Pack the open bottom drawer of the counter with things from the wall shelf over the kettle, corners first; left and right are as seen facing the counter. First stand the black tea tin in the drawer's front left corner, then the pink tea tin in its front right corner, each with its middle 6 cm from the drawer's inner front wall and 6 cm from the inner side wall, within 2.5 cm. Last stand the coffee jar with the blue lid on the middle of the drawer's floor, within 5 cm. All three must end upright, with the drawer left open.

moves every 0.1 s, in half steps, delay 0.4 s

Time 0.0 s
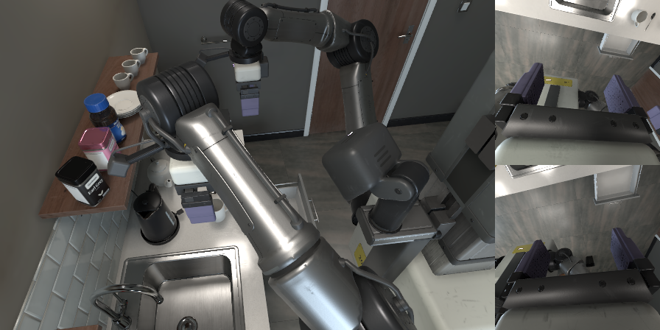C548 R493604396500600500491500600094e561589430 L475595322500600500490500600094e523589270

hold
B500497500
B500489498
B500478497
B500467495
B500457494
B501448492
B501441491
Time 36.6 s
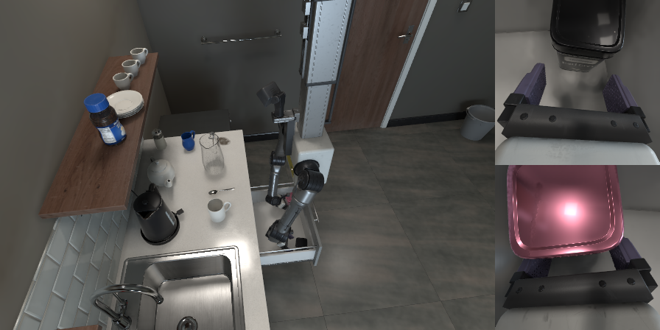C548 R554972572570567526535499406089e534869596 L552965480573567487483500401089e526862450

R468478488
R475482489
R482486493
hold
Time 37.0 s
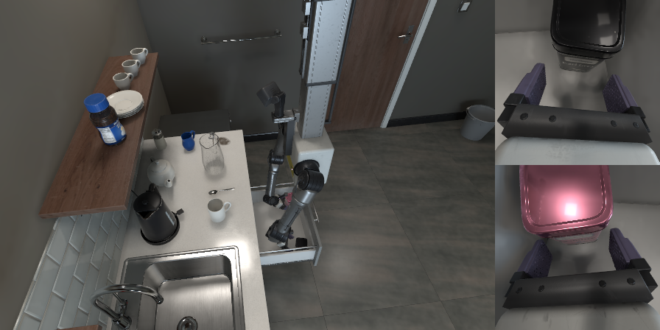C548 R549968570569567526535500406089e532868598 L552965481573567487483500401089e526862450

hold
R500500500
hold
hold
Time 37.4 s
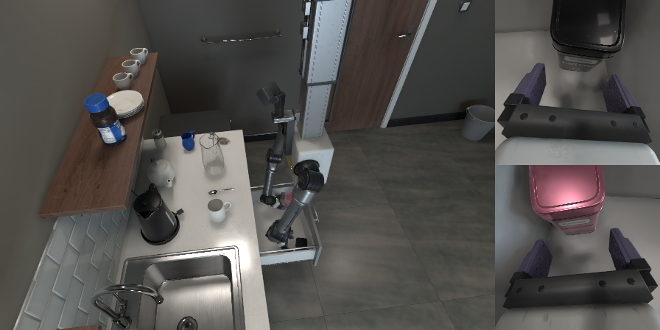C548 R544965568569567526535500406089e529868600 L552965481573567487483500401089e526862450

R500496500 L500496500
R500490500e500490497 L500490500e497488500
R502484501e500482494 L500484500e497480503
R500476500e500474494 L499476502e499474504
R500470500e500470497 L500470500e502470501
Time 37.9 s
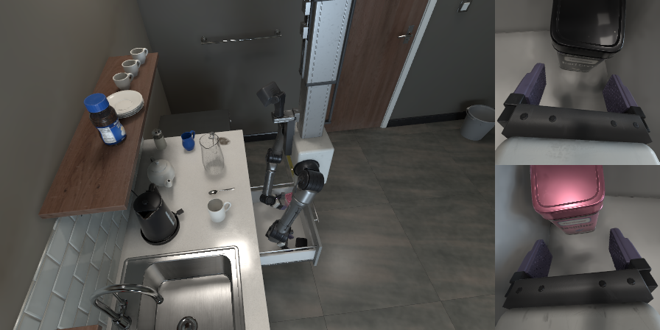C548 R544965568570567526535500406089e528867600 L552965481573567487483500401089e526862450

R500464500e500462497 L500464500e500462500
R500458500e498458499 L500458500e501458498
R500452500e499456504 L500452500e497454495
R500446500e499454510 L500446500e495452488
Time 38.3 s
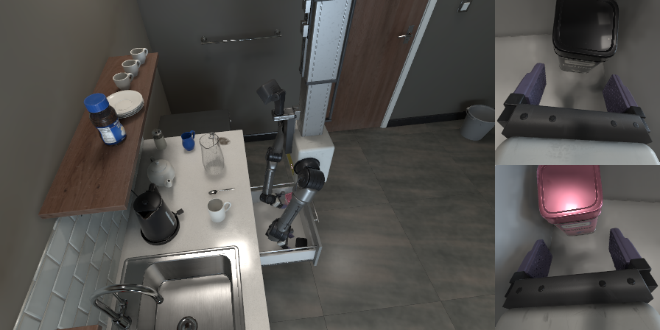C548 R544961568570567526535500406089e528864601 L553961481573567487483500401089e526858450

R500450500e499456507 L498450499e497454492
R500454500e500456503 L500454500e498456496
R500458500e501458498 L502458501e500458500
R502458501e501458498 L502458501e500458500
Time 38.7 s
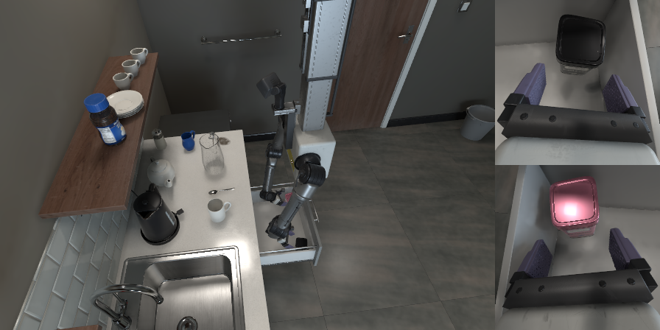C548 R544953568570567526535500406089e528856601 L553953481573567487483500401089e525849450

R502458501e500458497 L500458500e500458500
R500456500e498456499 L500456500e500456500
R498454499e498456499 L500456500e500456500
R500458500e500456497 L500458500e502458501
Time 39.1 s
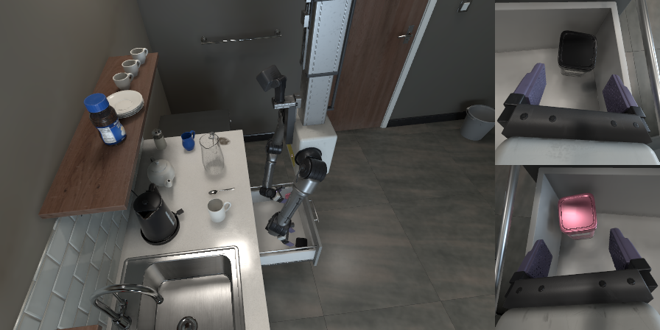C548 R544942568570567526535500406089e528846602 L552942480573567487483500401089e525840448

R500458500e500458497 L500458500e500456500
R500458500e500458497 L500458500e500458500
R500454500e500458500 L500456500e498456499
R500456500e500456500 L500456500e500456500
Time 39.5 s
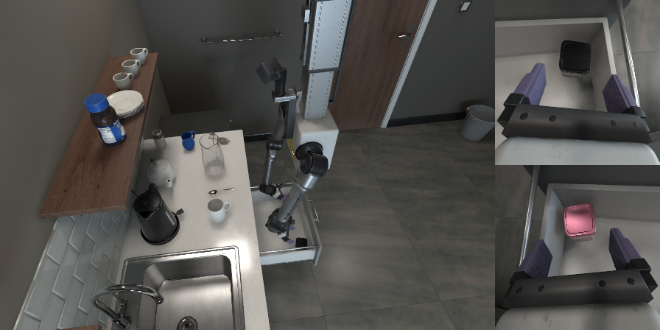C548 R544933568570567526535500406089e528837602 L552934480573567487483500401089e525831448

R500458500e501458496 L500458500e502458501
R500456500e500456497 L500456500e500456500
R500456500e500456497 L500456500e500456500
R500454500e500456500 L500454500e498454499
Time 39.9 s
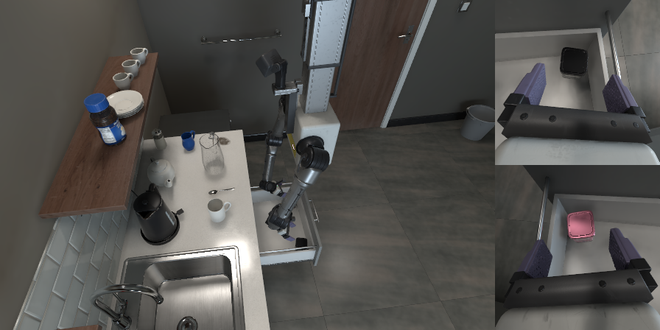C548 R544924568570567526535500406089e528828602 L552924480573567487483500401089e525822448

R500456500e501456498 L500456500e500456500
R502454501e500456500 L500454500e498456499
R500456500e500456497 L500456500e500456500
R500456500e498456499 L500456500e500456500
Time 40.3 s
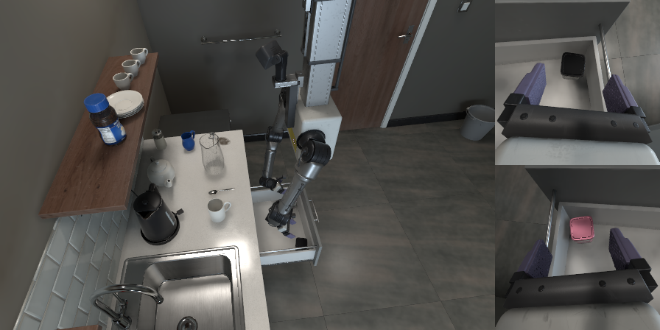C548 R544915568570567526535500406089e528819602 L552915480573567487483500401089e525812448

R500458500e500458497 L500458500e502458501
R500456500e500458500 L500456500e500456500
R500454500e500456500 L500456500e498456499
R500454500e500456500 L500454500e498456499
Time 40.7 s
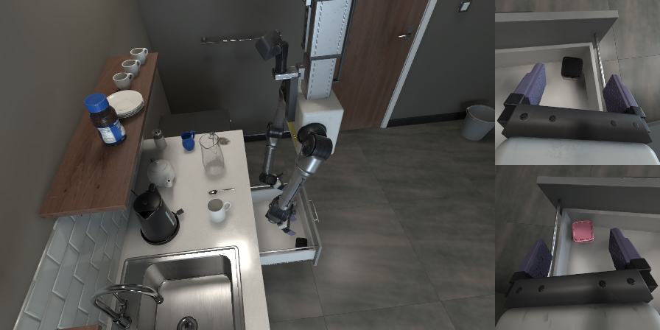C548 R544905568570567526535500406089e528809602 L552906480573567487483500401089e525803448

R500456500e498456499 L500456500e500456500
R500458500e500456497 L500458500e500456500
R500458500e500458497 L500458500e502458501
R500456500e501458498 L500456500e500456500
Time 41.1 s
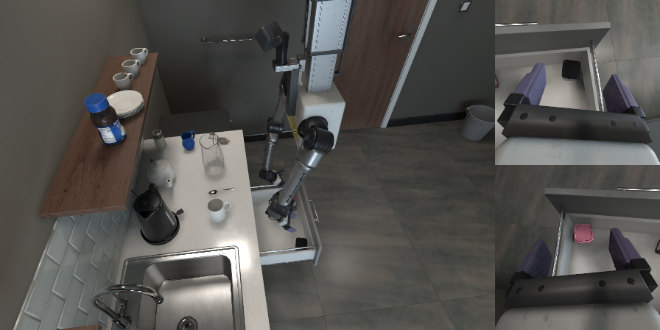C548 R544896568570567526535500406089e528800603 L552896481573567487483500401089e525794448

R500456500e500456500 L500456500e500456500
R500458500e500458497 L500458500e500458500
R500460500e500458497 L502460501e502458501
R500458500e500458500 L502458501e500458500
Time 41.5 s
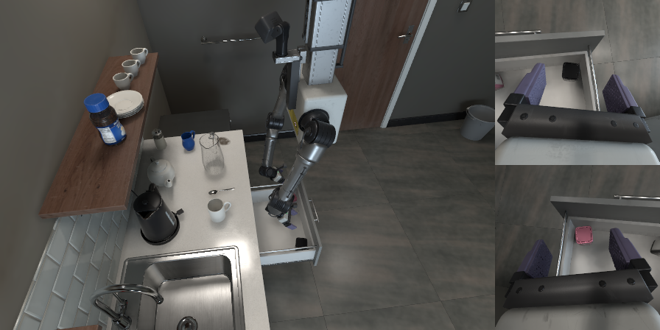C548 R544886568570567526535500406089e528791602 L552886480573567487483500401089e525784448

R500456500e500458500 L500456500e498458499
R500456500e500458497 L498458499e500456500
R500462500e499458492 L498462499e503460505
R500468500e500460484 L502468501e507462514
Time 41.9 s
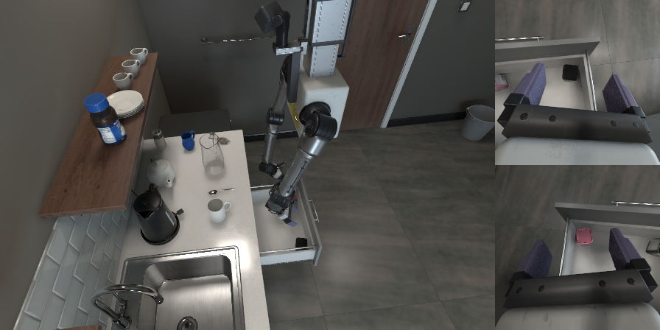C548 R544877568570567526535500406089e528782602 L552877481573567487483500401089e525775448

R500476500e500468487 L502476501e505470510
R502482501e501480496 L500482500e502480504
R500488500e500490500 L498488499e500488497
Le498494496
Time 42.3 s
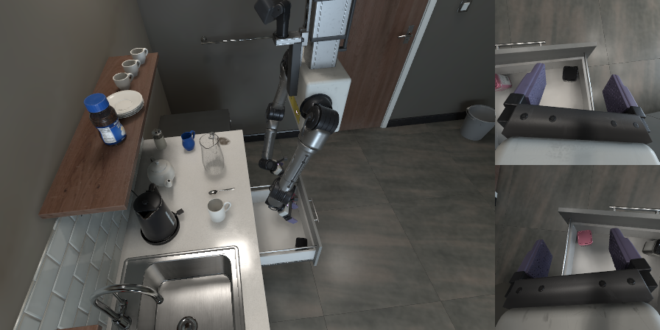C548 R544869568570567526535500406089e528773602 L552869480573567487483500401089e525766449

R500498500
hold
hold
hold
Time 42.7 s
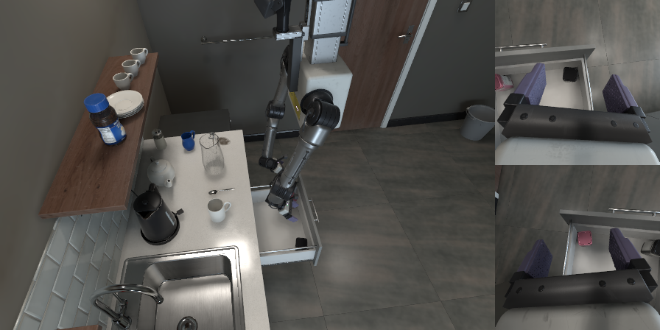C548 R544865568570567526535500406089e528768600 L552866481573567487483500401089e526762450

R517500504 L504474498500490500500
R538500509 L507446498500482500500
R559502511 L511416494500472500500
R569502515 L515396495500464500500e486440382
R579502518 L515384495500460500500e492432380
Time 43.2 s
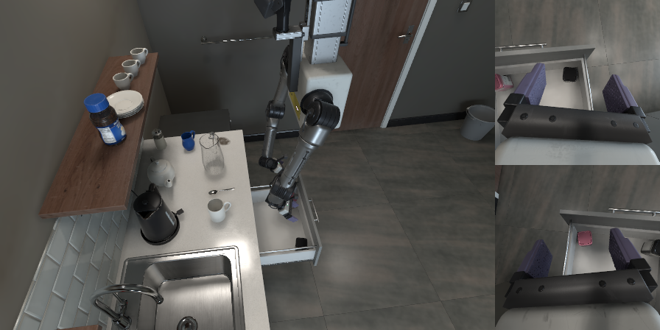C548 R544865568570567526535500406089e528768600 L552866480573567487483500401089e526762450

R578502517 L517382496500462500500
R577502518 L515384497500462500500
R578502517501500498500 L514384496500460500500
R578504517 L510384495500460500500
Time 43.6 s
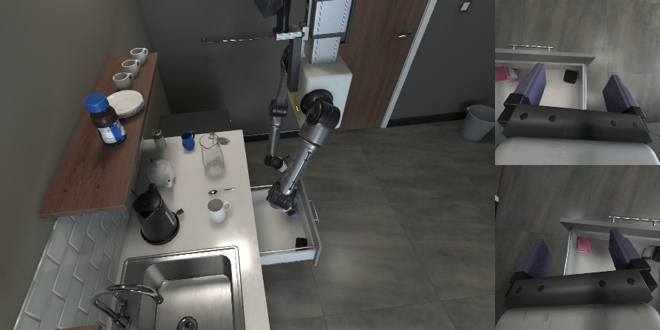C548 R553866570570567526535500406089e534768604 L554853480574567498498500400089e523753431

R577504518502498501500 L504382495500462500500
R577502521 L493384496501462498500
R578500520500500500500 L481384497501460498500e539420433
R578502517 L467388498500460500500
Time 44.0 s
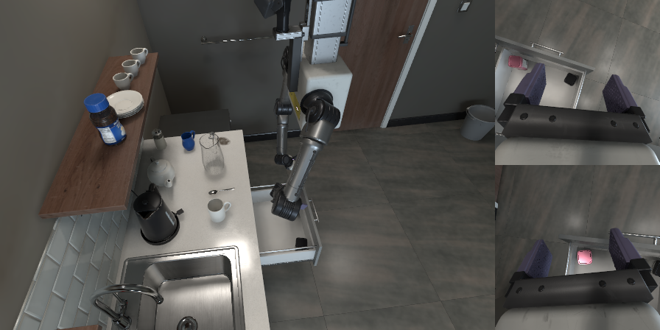C548 R569866573570567526535500406089e542768608 L557829479571568518525500403089e526739409

R576504516 L454392498500460500500
R577502518 L440400499500462500500
R577502518 L429408500500462500500
R575502520500498500500 L415416501500462500500
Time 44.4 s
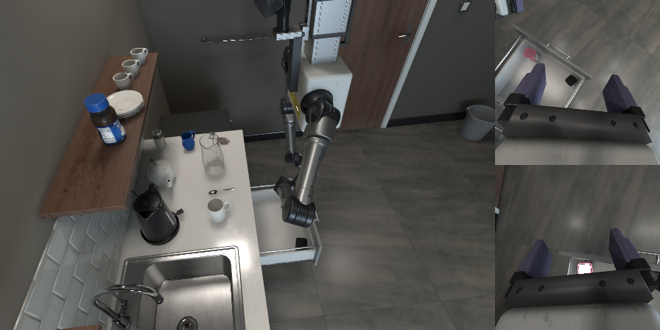C548 R588867578569567527536501407089e551768610 L556802478561568539554500416089e534724393

R574502516 L408424500500460500500
R560502512 L399434500500460500500
R545502509 L394442501500460500500
R522500505 L391444501500462500500
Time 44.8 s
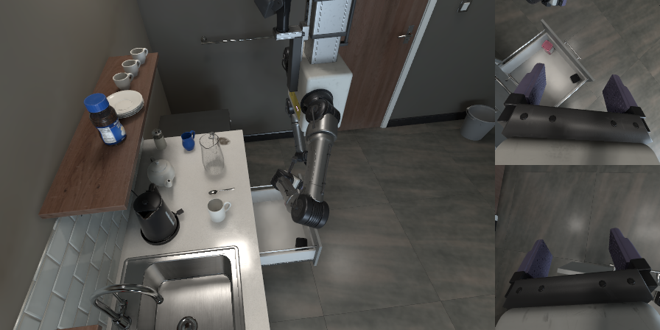C548 R602867580570567527535500406089e559767610 L546783477550569552573500431089e541709384

L392442500500462500500e485474495
L398438499500462500500e483470496
L401432499500462500500
L406426498500462500500
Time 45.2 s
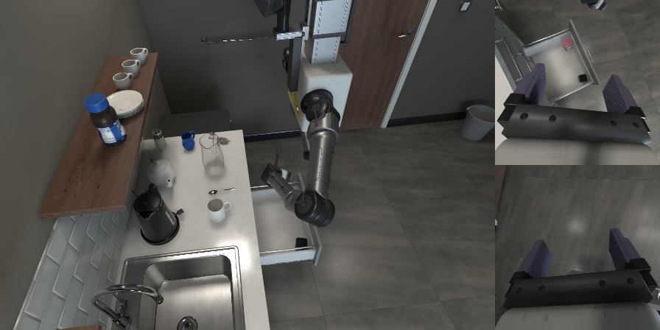C548 R617868584569567527536500407089e566767608 L524766478531570565590500457089e542701381

L412422495499462502500
L416416494499460502500
L421410493500460500500
L433406492500462500500
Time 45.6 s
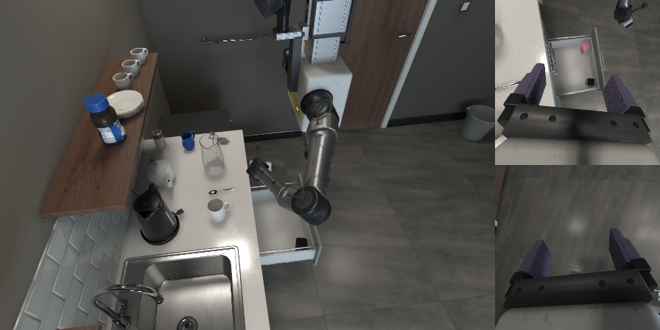C548 R618868584569567527536500407089e566767608 L502753478512570570599500484089e539695380

L438402492500462500500
L445396490500462500500
L451394489500462500500e489460501
Re497500500 L455392488498462499500e486456501
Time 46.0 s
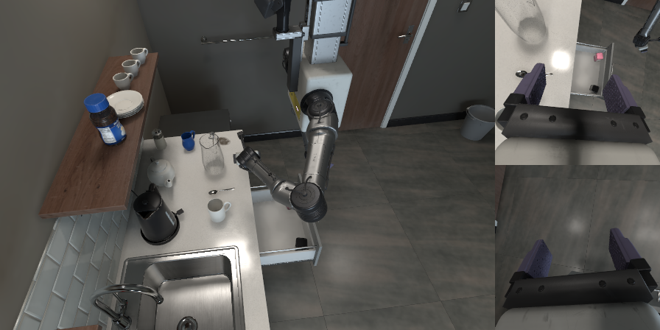C548 R618868584569567527536500407089e566767608 L486738477494571571600500509089e537690380

L458392488498462499500e482458503
L461390487500462500500e481458507
L464388487500462500500
L465392486498462499500
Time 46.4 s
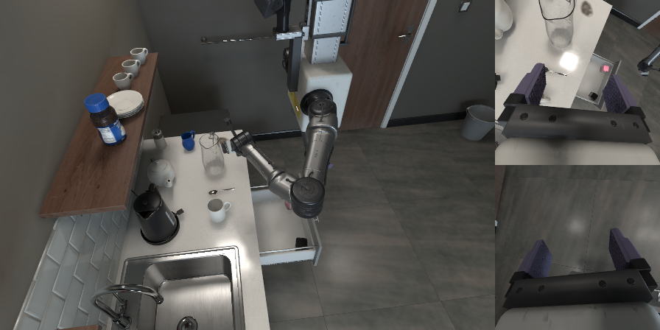C548 R618868584569567527536500407089e566767608 L473717475475571566593500535089e535683380

L462390486500462500500
L462390486500462500500
L464390487498462499500
L465390486498462499500
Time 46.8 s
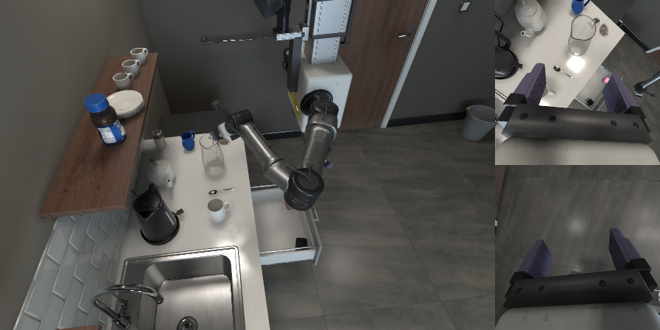C548 R618868584569567527536500407089e566767609 L464691472457572555578500562089e530673381

L465390486500460500500e464432532
L465390486500460500500e467430535
L465390486500462500500e468428541
L463392484498462499500
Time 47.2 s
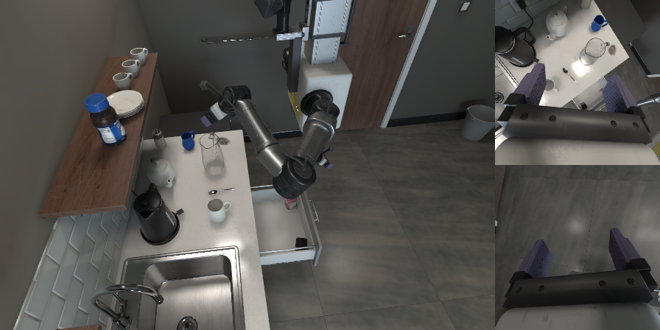C548 R618868584569567527536500407089e566767609 L457671469445572542561500579089e523663386

L466394484498464499500
L474414488500470500500
L481438491499478502500
L491468495499488502500
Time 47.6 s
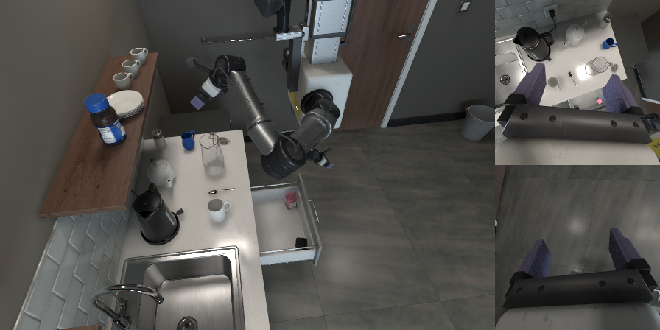C548 R618868584569567527536500407089e566767608 L449645466435573523533499594089e515649393

L497488497
hold
hold
hold
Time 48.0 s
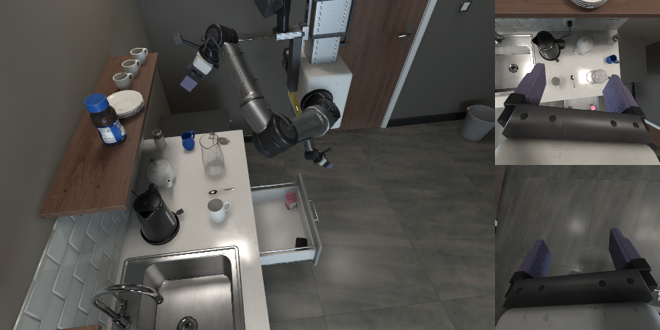C548 R618868584569567527536500407089e566767608 L443626463432573508511500599089e510637402

hold
B500502496
B500508485
B500517470
L500500500 B500527454
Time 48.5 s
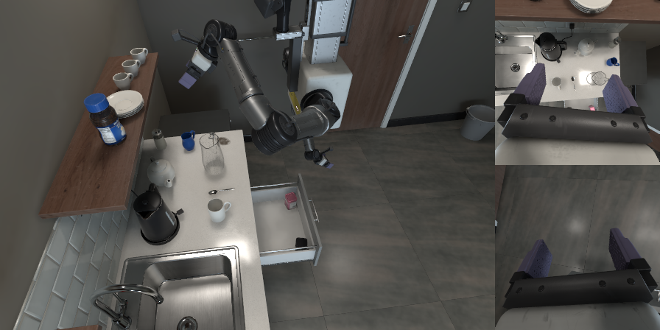C548 R618868584569567527536500407089e566767608 L443625463432573507510500600089e510636403

B499534441
B497539432
B495542427
B493542427
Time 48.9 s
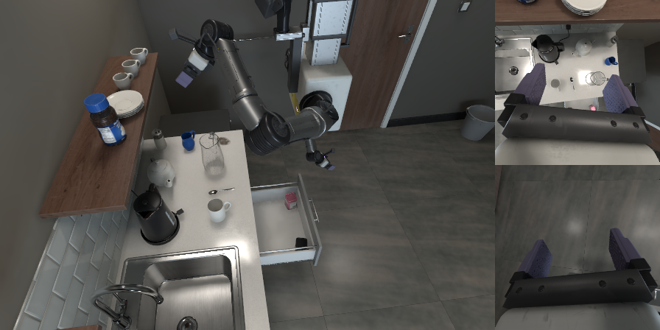C548 R621868577571567523531500405089e570767605 L440625466433573511515500599089e505637402

B492539431
B491533439
B491526449
B493518464
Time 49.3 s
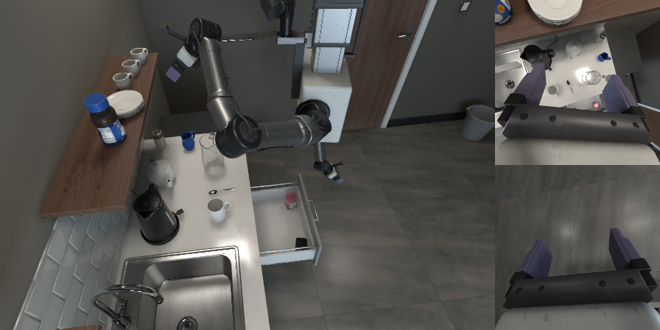C548 R632868548574567509511500401089e586767587 L432625476436573524535500594089e485636400

B496510480
hold
hold
hold
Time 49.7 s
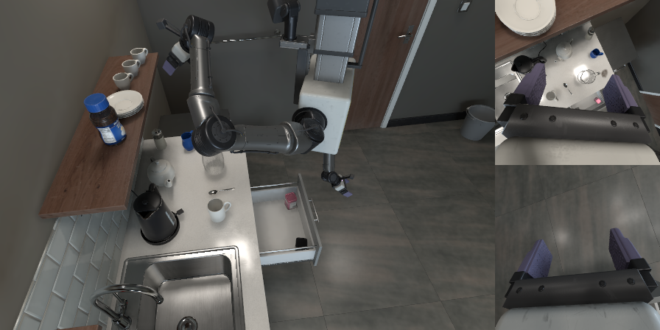C548 R640868522574567496494500400089e601767567 L430625485441573534550500587089e467636402

R500500500
hold
hold
hold
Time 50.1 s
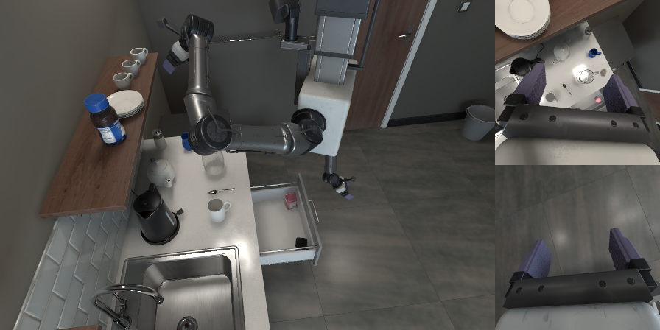C548 R640868520574567495492500400089e604767563 L430625487442573536552500585089e464636403

L487498478500492500500
L474496454500484500500
L460492426500474500500
L452492411498468499500
L449490403498466499500
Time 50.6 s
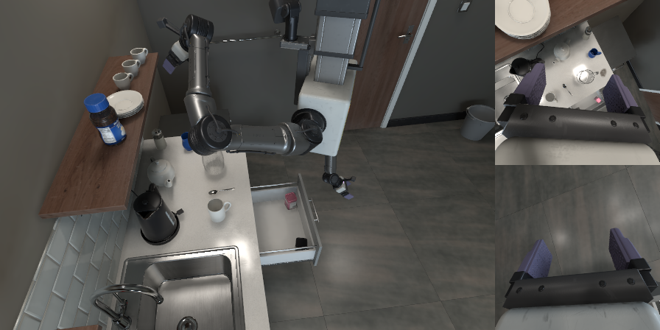C548 R640868520574567494492500400089e604767564 L430625487442573535552500585089e464636403

L447490402500466500500e519502469
L447492402500464500500
L447492402500464500500
L449490403498466499500
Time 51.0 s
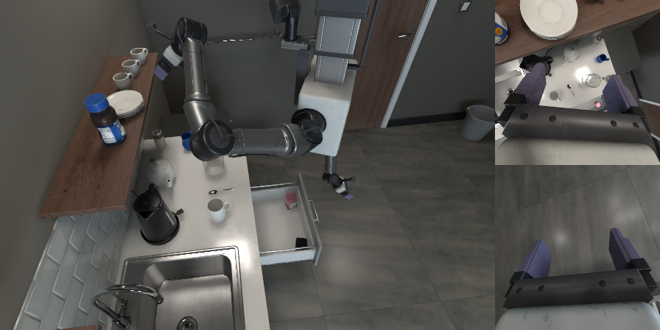C548 R640868519574567494492500400089e604767564 L422624473437573525537500593089e466638397

L451490407498466499500
L459492422500472500500e508496491
L470496443500480500500
L486498470500488500500
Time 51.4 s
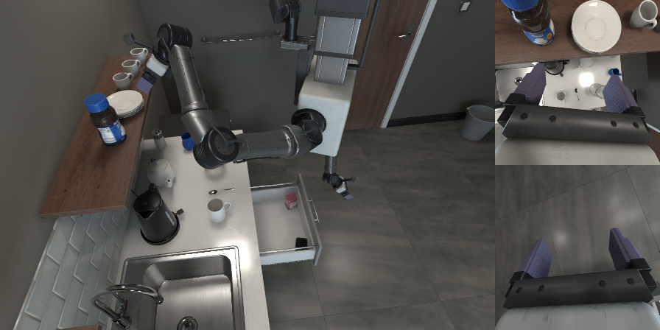C548 R640868519574567494492500400089e604767564 L411622453433574508512500599089e469639392

L495500490
hold
hold
hold
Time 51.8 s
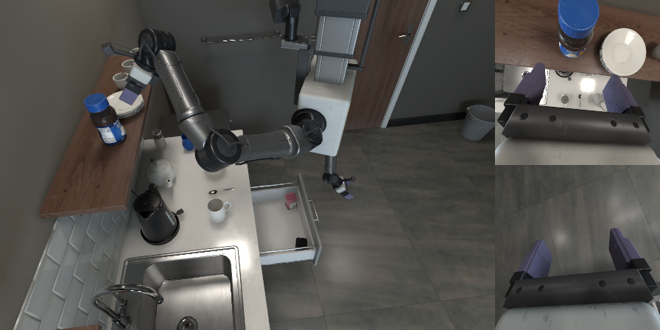C548 R640868519574567495492500400089e604767563 L402620436433574495493500600089e471639390

hold
L480506499
L457514498
L433524498
L422526496
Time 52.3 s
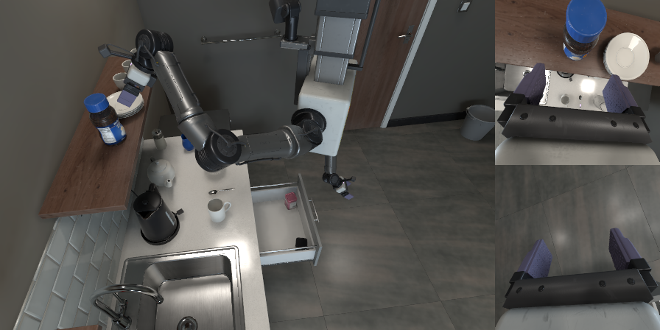C548 R640868519574567494492500400089e604767563 L401620435434574494490500600089e471639390

L417526495
L423524494
L437520496
L451514495e490496523
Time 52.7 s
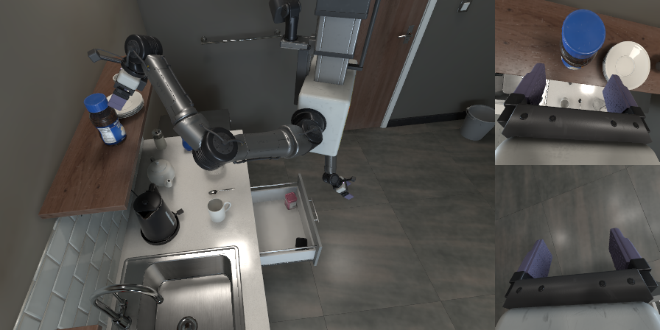C548 R640868519574567494492500400089e604767563 L394623435434575494490500600089e468640392

L466508494
L477504496
L487504500
hold
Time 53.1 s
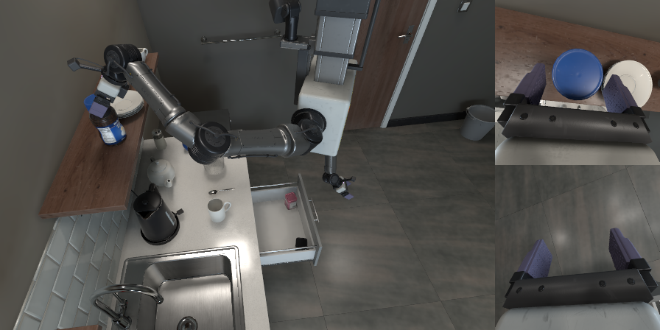C548 R640868519574567494492500400089e604767563 L378628434434575494490500600089e463641400

hold
L500498500499500502460
L500498500499500502460
L500500500500500500460
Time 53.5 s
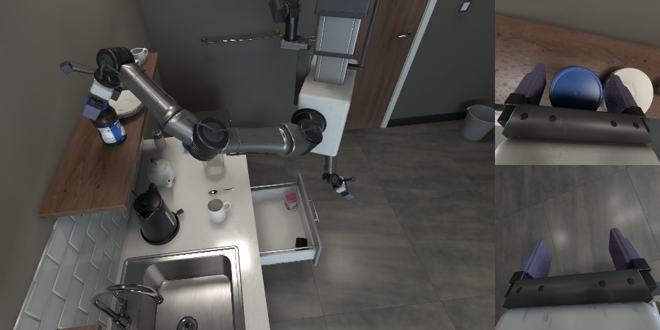C548 R640868519574567494492500400089e604767564 L372629433434575494490500600089e462641403

hold
hold
L500500500500500500460
L500500500500500500460
L500500500500500500490
